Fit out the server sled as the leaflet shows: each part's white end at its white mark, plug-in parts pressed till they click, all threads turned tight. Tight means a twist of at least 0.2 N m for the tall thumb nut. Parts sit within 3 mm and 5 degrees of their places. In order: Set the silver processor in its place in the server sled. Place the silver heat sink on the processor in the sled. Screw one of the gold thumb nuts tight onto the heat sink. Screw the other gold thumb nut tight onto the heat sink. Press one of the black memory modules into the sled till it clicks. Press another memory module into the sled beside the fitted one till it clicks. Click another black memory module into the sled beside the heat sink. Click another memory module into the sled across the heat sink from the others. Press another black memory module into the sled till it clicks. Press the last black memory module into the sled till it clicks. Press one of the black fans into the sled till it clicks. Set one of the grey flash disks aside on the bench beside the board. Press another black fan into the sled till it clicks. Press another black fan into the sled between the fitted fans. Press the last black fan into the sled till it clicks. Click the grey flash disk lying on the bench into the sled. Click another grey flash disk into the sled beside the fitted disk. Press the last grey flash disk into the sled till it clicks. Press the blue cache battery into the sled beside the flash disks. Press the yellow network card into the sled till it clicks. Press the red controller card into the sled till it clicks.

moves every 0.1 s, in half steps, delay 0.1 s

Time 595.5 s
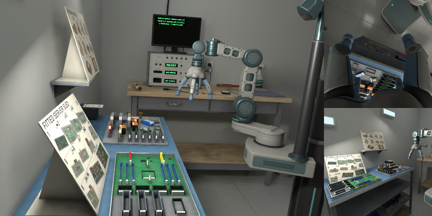C513 R552570650500600500472500404160t500407658i593500658m500593658r407500658e623514642

hold
R500494500
R500482500e500482500
R500464500e500464500
R500452500e500456500
R500448500e498458501
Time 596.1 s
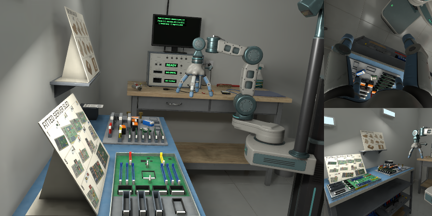C513 R552564650500600500472500404160t500407658i593500658m500593658r407500658e623510642

R500454500e500458500
R500458500e500458500
R500464500e500458500
R500476500e502462499
hold
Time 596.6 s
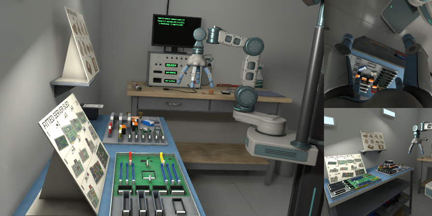C513 R552552650500600500472500404160t500407658i593500658m500593658r407500658e623496642

hold
hold
hold
hold
B500500502
B501500507
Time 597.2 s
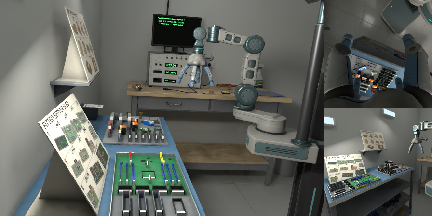C513 R552552650500600500472500404160t500407658i593500658m500593658r407500658e623496642

B502500516
B502500527
R499500498 B503500536
B504500543
R499500498 B504500549
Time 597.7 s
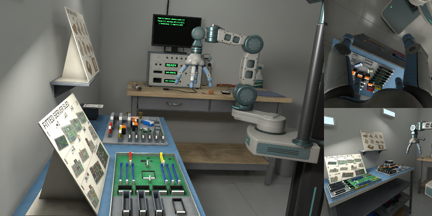C513 R548552639500600500481500402160t500407658i593500658m500593658r407500658e618496637

R499500498 B505500556
B506500563
B506500568
B506500573
B507501576
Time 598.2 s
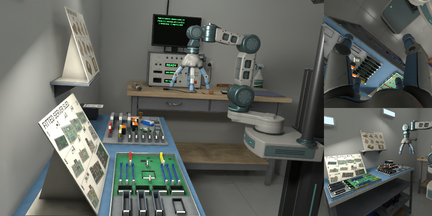C513 R541552611500600500504500400160t500407658i593500658m500593658r407500658e610496625

B508501579
R499500498 B507501580
B507501580
B507501580
B507501578
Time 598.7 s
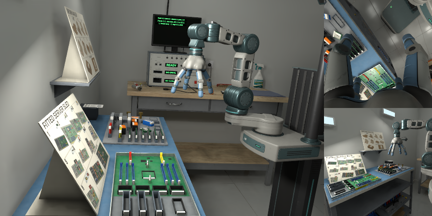C513 R542552574500600500534500406160t500407658i593500658m500593658r407500658e603496608

B507501575
B507501571
B506500567
B505500561
R501500502 B505500555
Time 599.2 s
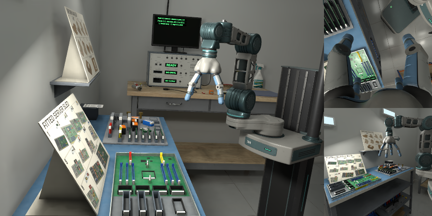C513 R553552542500600500559500419160t500407658i593500658m500593658r407500658e602496592

B505500548
R498500501 B504500541
B503500533
B502500524
R499500502 B501500515
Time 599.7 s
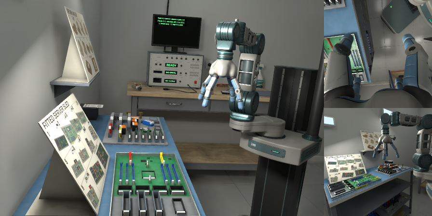C513 R563552525500600500571500430160t500407658i593500658m500593658r407500658e603496583

hold
hold
hold
hold
hold
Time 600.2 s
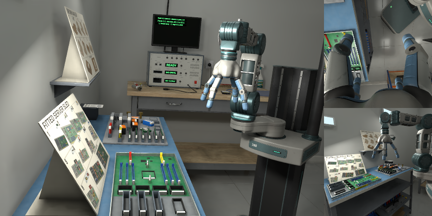C513 R564552523500600500572500431160t500407658i593500658m500593658r407500658e604496583

B501500498
B506500490
B514500478
R496502499 B522499465
B529499453
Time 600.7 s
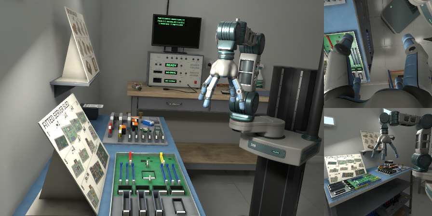C513 R558552524500600500569500428160t500407658i593500658m500593658r407500658e598496582

B535498445
R498500501 B540498438
B543497432
B546497427
B548497425
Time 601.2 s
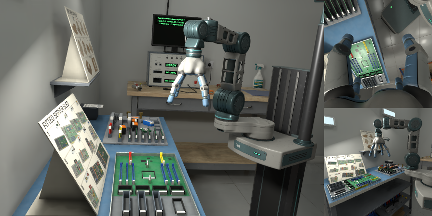C513 R525552535500600500550500414160t500407658i593500658m500593658r407500658e577496582

B548497426
B547496426
B544497430
B540497438
B536498446
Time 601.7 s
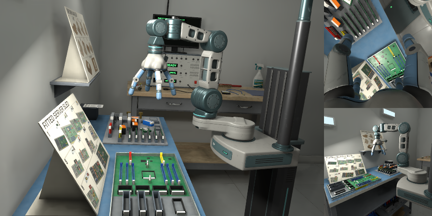C513 R490552558500600500524500403160t500407658i593500658m500593658r407500658e554496588

B531498454
B524499465
B516499476
R504498499 B508499488
R503498497
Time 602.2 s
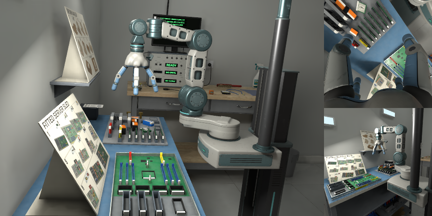C513 R474552573500600500510500400160t500407658i593500658m500593658r407500658e543496592

hold
hold
hold
R499502502500502500500t500506500i494500500m500494500r506500500 B500500500
R497506505500506500500t500512500i488500500m500488500r512500500
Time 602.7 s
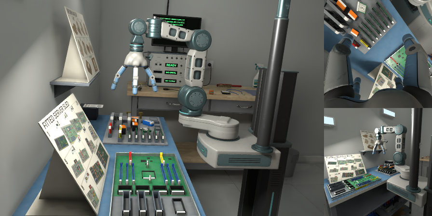C513 R475552573500600500510500400160t500407658i593500658m500593658r407500658e543496592

R495510510500514500500t500511500i489500500m500489500r511500500
R494516514500520500500t500511499i489500499m500489499r511500499
R492522521500528500500t500511500i489500500m500489500r511500500
R491526526500532500500t500511500i489500500m500489500r511500500
R490530530500538500500t500512500i489500500m500488500r511500500
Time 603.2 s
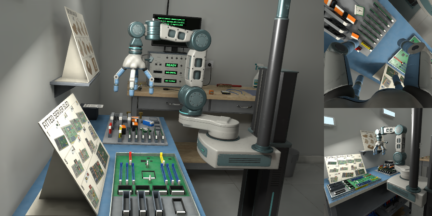C513 R473556576500600500495500400134t500424657i577500658m500577658r423500658e543496592

R491532532500540500500t500511500i489500500m500489500r511500500
R491534534500542500500t500512500i489500500m500489500r511500500
R493534533500542500500t500512500i489500500m500489500r511500500
R496534535501542502500t500512500i489500500m500489500r511500500
R498534534501542502500t500512500i488500500m500488500r512500500
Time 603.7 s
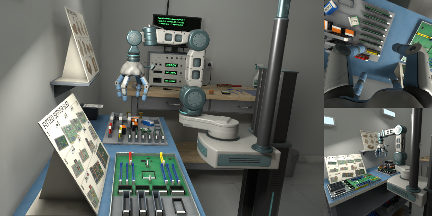C513 R471564584501600500459500409098t500443658i561500658m500560658r439500658e542496593

R500532535500542500500t500512500i488500500m500488500r512500500
R500532535500542500500t500512500i488500500m500488500r512500500
R502534535500542500500t500513500i487500500m500487500r513500500
R504534534500542500500t500511500i487500500m500487500r513500500
R506534534500542500500t500506500i487500500m500487500r513500500
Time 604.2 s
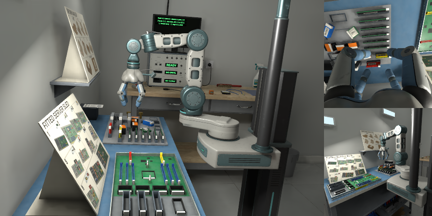C513 R471575595500600499424500435057t500465658i541500658m500541658r459500658e541496594

R508532535500542500500t500504500i494500500m500494500r506500500
R510532535500542500500t500502499i498500499m500498499r502500499
R510532535502542499500t500506498i493500497m500493497r507500497
R510532535502542499500t500501500i498500500m500498500r502500500
R512532532500542500500t500499501
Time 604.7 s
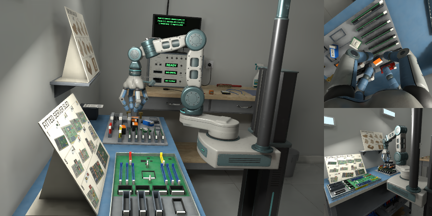C513 R473584604501600500405500470038t500472656i530500656m500530656r470500656e540496595

R516532533500542500500i501500501r499500501
R518530532501542502500
R517528530501542502500
R519522528500542500500
R521516527502542499500
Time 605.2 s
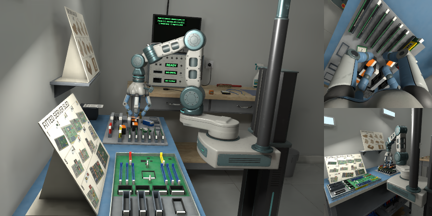C513 R476591612500600499400500505041t500470658i530500657m500530658r470500657e540496596

R523512529502542499500
R525510528500540500500
R523512527500540500500
R524526524500542500500
R525540522500540500500
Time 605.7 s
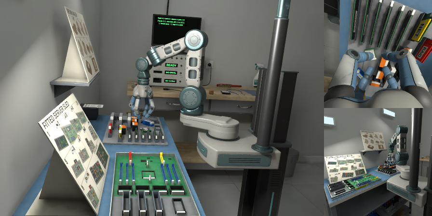C513 R482595619500600500410500543041t500470658i530500657m500530658r470500657e542496596

R522544518500534500500
R519538515500528500500
R515528508500520500500
R510516505502514499500
R505508503
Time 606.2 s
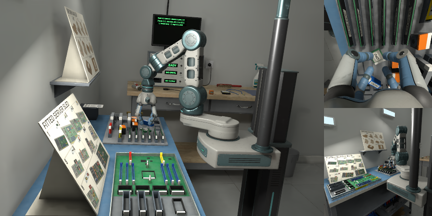C513 R488605624500600499427500568041t500470658i530500657m500530658r470500657e539496598

R501502502500502500500
hold
hold
hold
R500508500
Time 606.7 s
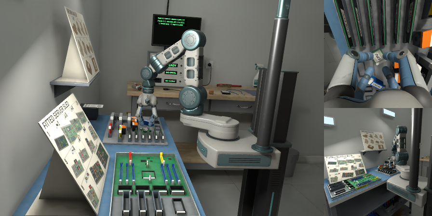C513 R488606624500600500428500570041t500470658i530500657m500530658r470500657e539496599

R500514500
R499522498
R499524498
R500520500
R501512502
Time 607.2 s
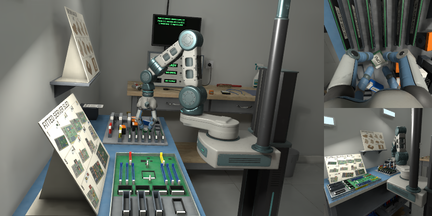C513 R488611624500600500428500570041t500470658i530500657m500530658r470500657e535497600

R500506500
hold
hold
hold
Rt500506500i495500500m500494500r505500500
hold
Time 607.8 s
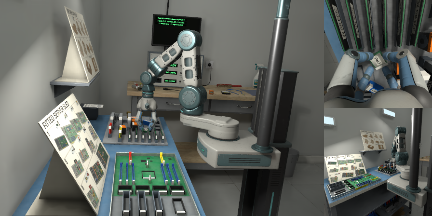C513 R488612624500600500428500570041t500471658i530500657m500530658r470500657e535497601

Rt500506500i495500500m500494500r505500500
Rt500499499i495500500m500499499r505500500
Ri495500500m500499499r505500500
Ri495500500r505500500
Ri495500500r505500500
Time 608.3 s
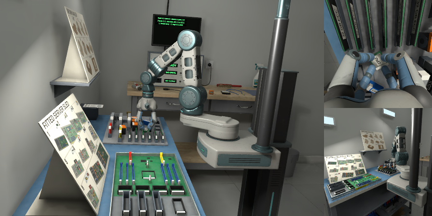C513 R488612624500600500428500570035t500473657i523500658m500527658r478500658e535497601

Ri499500500r505500500
Rt500501500i495500498m500495498r504500498
Rt500505498i490500495m500490496r509500495
Rt500508497i484500492m500485494r514500492
Rt500507497
hold
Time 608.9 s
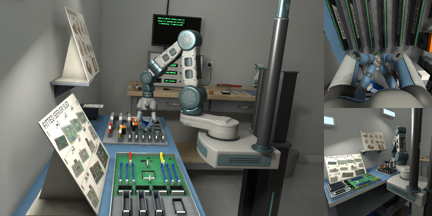C513 R488612624500600500428500570016t500480655i522500658m500514653r479500657e535497601

Rm500498499
hold
hold
hold
hold
hold
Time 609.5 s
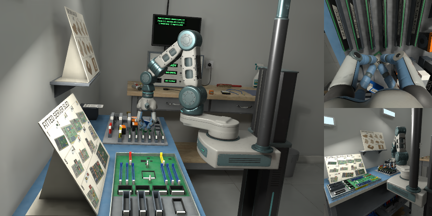C513 R488612624500600500428500570012t500482654i522500658m500512652r479500657e535497601

R500496500
R500490500
hold
hold
hold
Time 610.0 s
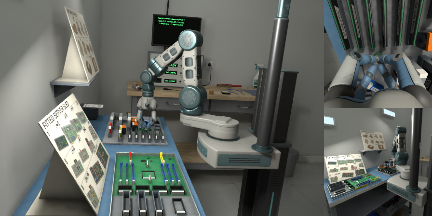C513 R488611624500600500428500570012t500482654i518500656m500512652r482500656e536497600

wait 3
Rt500499500i489500495r510500495
Rt500496501i496500497m500506502r504500497
Rt500490503i506500500m500514504r493500500
Rt500488503i513500501m500518505r486500501
Rt500491503i514500502m500514504r485500503
Rr491500502
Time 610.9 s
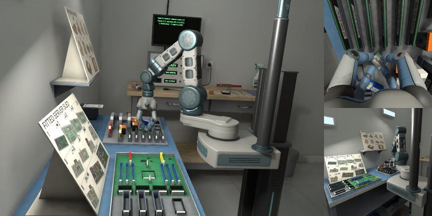C513 R488611624500600500428500570040t500470657i528500657m500528657r472500657e536497600

R500498500i504500501
R500492500i501500500
R498486501m500501500
hold
hold
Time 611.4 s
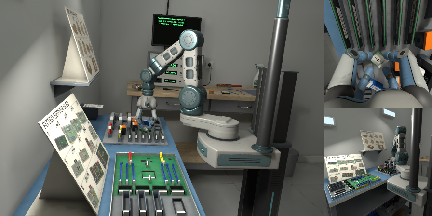C513 R488609624500600500428500570045t500468658i532500657m500532657r468500658e537496599

R500500500
hold
R501500502t500502500i499500500m500499500r501500500
R501504502t500505498i494500498m500494498r506500498
R499508504500502500500t500501500i499500500m500499500r501500500
R499512502t500504499i495500499m500495499r505500499
R501512502502502499500t500499501i502500501m500501501r499500501
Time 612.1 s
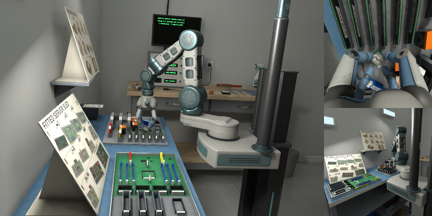C513 R488610625500600500429500570039t500471657i529500657m500529657r471500657e535497600

R502510499t500503499i496500499m500496499r505500499
R500506500t500499501i500500501m500501501r499500501
Ri500500501
hold
hold
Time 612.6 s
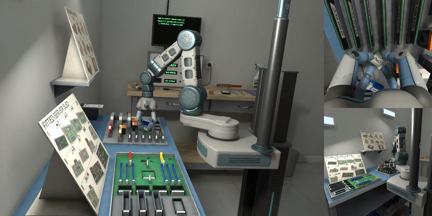C513 R488612625500600501429500571038t500471658i528500658m500528658r472500658e534497601

Rt500506500i495500500m500495500r505500500
hold
Rt500506500i494500500m500495500r506500500
Rt500507499i495500500m500495500r506500500
Rt500502499i495500500m500495500r506500500
Ri494500500m500495500r506500500
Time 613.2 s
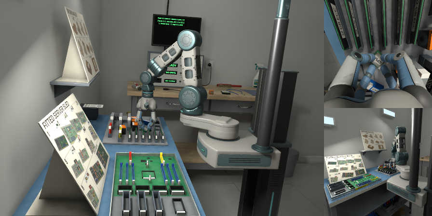C513 R488611625500600500429500571024t500479658i522500658m500522658r479500658e534497601

Ri494500500m500495500r506500500
Ri497500500m500495500r506500500
Ri500500499m500495499r501500499
Ri500500499m500494500r501500499
Rt500501500i495500498m500497499r505500498
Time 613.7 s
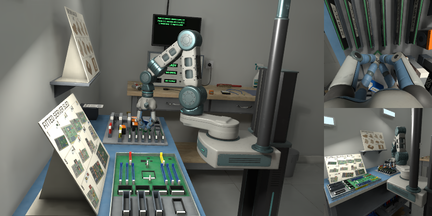C513 R488611625500600501429500571018t500478657i519500658m500515658r484500658e534497600

Rt500505498i489500496m500492496r511500496
Rt500508497i484500493m500488493r515500493
Rt500509496i483500492m500486492r517500491
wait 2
R502498499
R502494499
R500488500
R500484500
R499486498
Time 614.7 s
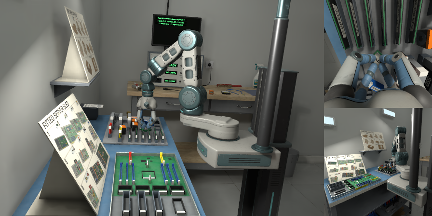C513 R488610625500600501429500571017t500479657i519500658m500515658r484500658e536497600

R500488500
hold
R500498500
hold
hold
R500506500
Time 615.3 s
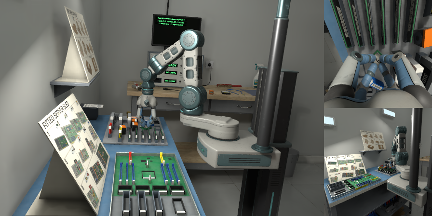C513 R488608625500600501429500571017t500479657i519500658m500515658r484500658e537496599

R500510500
R500512500
R500512500
R500510500
R500508500
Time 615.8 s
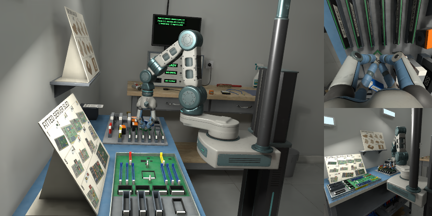C513 R488610625500600500429500571017t500479657i519500658m500515658r484500658e535497600

R500506500
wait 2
Rt500507496i485500492m500489493r514500492
Rt500501498i495500496m500499496r503500496
Rt500495500i506500499m500510499r492500499
Rt500493501i509500500m500513501r487500500
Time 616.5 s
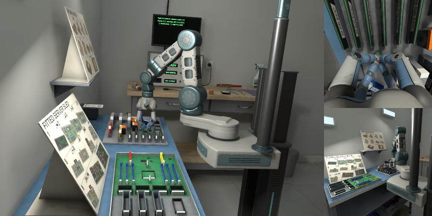C513 R488611625500600500429500571018t500478656i519500657m500515656r484500657e534497600

Rt500493501i510500501m500513502r487500501
Rm500507501r493500500
Rt500499500i502500500
hold
R500494500
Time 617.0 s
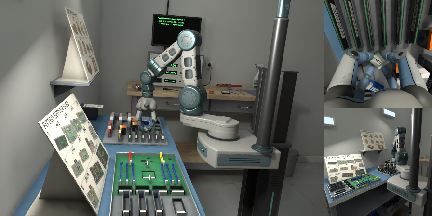C513 R488611625500600501429500571038t500471657i528500658m500529658r472500657e534497600

R500486500498502501500
R500484500
R500488500
hold
hold
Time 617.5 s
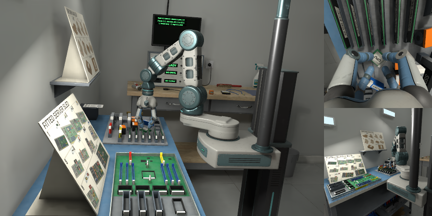C513 R488609625500600500430500571038t500471657i528500658m500529658r472500657e536496600

hold
R500502500
R500506500500502500500
R500512500
R500514500
R500512500
R500508500
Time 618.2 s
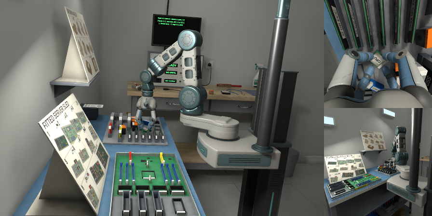C513 R488611625500600500431500572038t500471657i528500658m500529658r472500657e534497601

hold
hold
hold
Rt500505500i495500500m500495500r504500500
hold
Rt500505500i495500500m500495500r504500500
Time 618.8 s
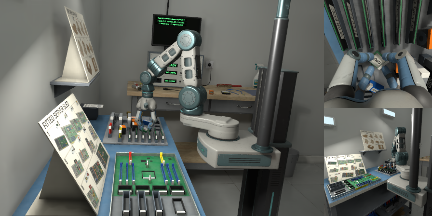C513 R488612625500600500431500572032t500475657i525500658m500526658r474500657e534497601

Rt500505500i495500500m500495500r504500500
Rt500505500i495500500m500499500r504500500
Rt500500499i495500500r504500501
Ri494500500m500499499r504500500
Rt500499500i494500500r505500500
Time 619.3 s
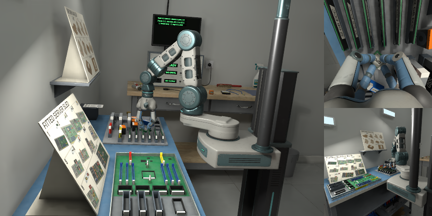C513 R488611625500600500431500572028t500477657i518500658m500525658r480500658e534497601

Ri495500500r506500500
Ri500500499r505500500
Rt500502499i495500498m500496499r503500498
Rt500506497i489500495m500491496r508500495
Rt500508496i484500492m500486494r513500493
Rt500507497i484500492r514500493
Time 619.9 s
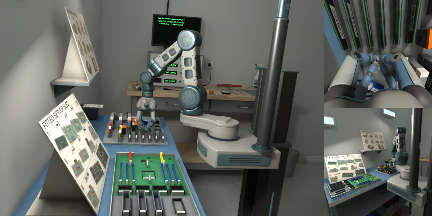C513 R488611625500600500431500572021t500479657i517500658m500519656r482500658e534497601

hold
R501502502
hold
hold
R501498502
R501492502
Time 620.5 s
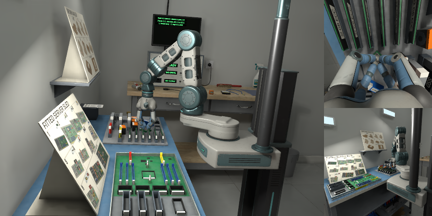C513 R488611625500600500431500572012t500479657i517500658m500510652r482500658e534497601

R500486500
R500484500
R500486500
R500490500
hold
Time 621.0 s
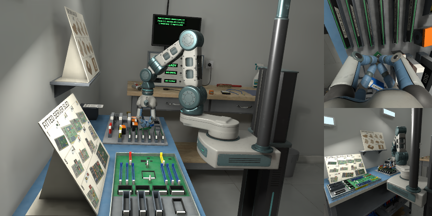C513 R488608625500600500431500572007t500485654i510500655m500511652r489500655e537496599

Rt500502499i490500495m500498499r508500496
Rt500498504i501500503m500504505r498500504
Ri501500503
Rt500500502i499500502m500502503r500500502
Rt500504501i496500501m500497501r504500501
Rt500505500m500495500r505500500
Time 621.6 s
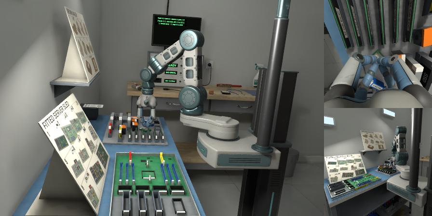C513 R488608625500600500431500572013t500484657i509500657m500516657r489500657e537496599

Rt500505500m500495500r505500500
Rt500503499i502500499m500498499r499500499
Rt500489499i517500499m500511499r484500499
Rt500485499i520500499m500514499r481500499
hold
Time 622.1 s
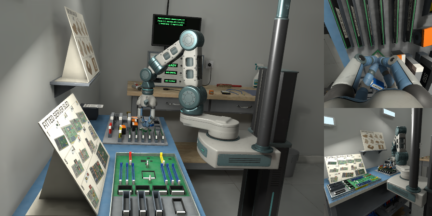C513 R488608625500600500431500572019t500481658i516500658m500519658r484500658e537496599

hold
hold
hold
R500502500
R498504501
R498504501
